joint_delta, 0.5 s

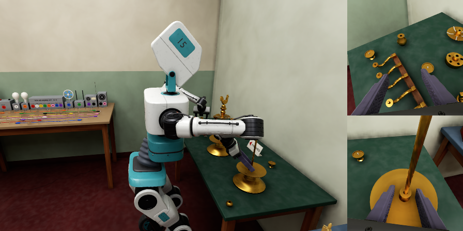R joints 98 27 -122 122 41 -87 -53, 498 -168 113, 66 -25 -71, -36 -93 0, 48. L joints 104 76 -123 117 43 -91 -63, 433 537 141, 25 66 -71, 94 -35 0, 74. Torso joints 303. Base. Camera -93 -1013 741, 17 93 -34, 99 -17 2

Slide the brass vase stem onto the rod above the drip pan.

R527502520561550439545540 L484512499412488579443500 T503 B500500500
